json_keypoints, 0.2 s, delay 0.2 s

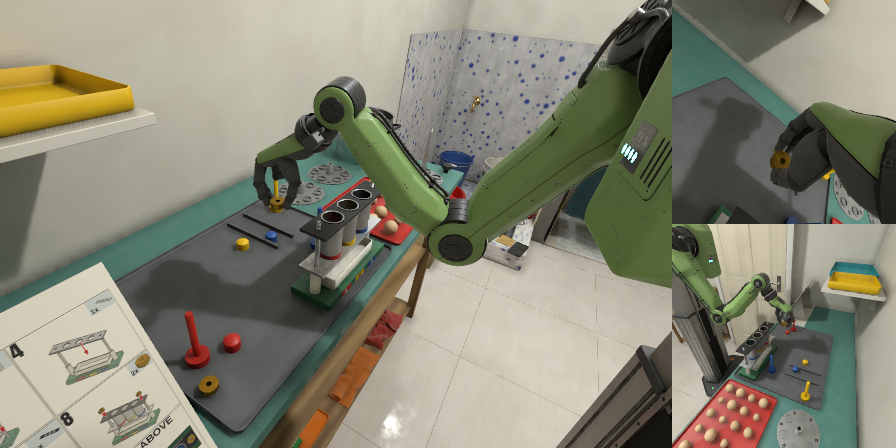R 557 -186 209, 1 0 -100, 99 -11 1, 22, tips 15 28 124, 24 64 125, 6 65 125, -10 43 56. Base. Camera 296 344 545, 22 -81 -55, -95 -31 7
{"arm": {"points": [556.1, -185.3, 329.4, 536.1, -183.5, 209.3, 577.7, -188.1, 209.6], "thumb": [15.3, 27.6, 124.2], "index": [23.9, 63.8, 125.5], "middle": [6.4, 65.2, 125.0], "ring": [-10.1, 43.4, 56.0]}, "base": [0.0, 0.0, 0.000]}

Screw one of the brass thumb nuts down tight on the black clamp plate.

{"arm": {"points": [488.3, -172.9, 342.3, 475.3, -171.5, 222.3, 502.4, -173.7, 222.4], "thumb": [16.1, 43.4, 119.3], "index": [22.6, 55.8, 123.3], "middle": [6.0, 56.9, 122.0], "ring": [-10.1, 43.0, 56.0]}, "base": [0.1, 0.0, 0.000]}
